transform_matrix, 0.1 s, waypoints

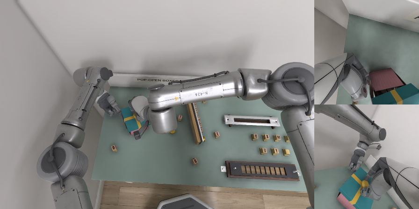R 631 130 122, 11 16 -98, 93 32 16, 12, tips 15 30 134, 17 68 135, 7 47 74, -11 45 66. L 684 198 42, -76 -50 -41, -34 -22 91, 0, tips 22 -47 87, 19 -52 134, 7 -47 80, -11 -44 72. Base. Camera 323 110 784, 45 -10 -89, -24 -97 -1
right matrix: -0.342 0.933 0.114 0.631 0.933 0.322 0.160 0.130 0.113 0.161 -0.980 0.122; gripper: 0.012; thumb: 0.015 0.030 0.134; index: 0.017 0.068 0.135; middle: 0.007 0.047 0.074; ring: -0.011 0.045 0.066
left matrix: 0.546 -0.343 -0.764 0.684 -0.838 -0.220 -0.500 0.198 0.003 0.913 -0.407 0.042; gripper: 0.000; thumb: 0.022 -0.047 0.087; index: 0.019 -0.052 0.134; middle: 0.007 -0.047 0.080; ring: -0.011 -0.044 0.072
base: 0.000 0.000 0.000

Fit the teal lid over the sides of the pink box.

right matrix: -0.357 0.925 0.130 0.634 0.928 0.335 0.163 0.134 0.107 0.179 -0.978 0.122; gripper: 0.000; thumb: 0.016 0.035 0.133; index: 0.017 0.063 0.134
left matrix: 0.546 -0.342 -0.764 0.684 -0.838 -0.220 -0.500 0.198 0.003 0.914 -0.407 0.042; thumb: 0.022 -0.048 0.087; index: 0.019 -0.051 0.135; middle: 0.007 -0.047 0.081; ring: -0.010 -0.044 0.072
